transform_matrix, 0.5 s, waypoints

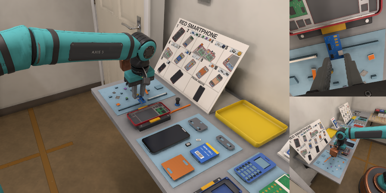R 691 35 56, 3 14 -99, -98 18 0, 25. Camera 195 -590 594, 53 63 -57, 76 -65 0
matrix: -0.174 -0.984 0.030 0.691 -0.974 0.177 0.143 0.035 -0.146 -0.005 -0.989 0.056; gripper: 0.025

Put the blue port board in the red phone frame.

matrix: -0.174 -0.984 0.036 0.609 -0.963 0.177 0.202 -0.034 -0.205 0.001 -0.979 0.051; gripper: 0.023
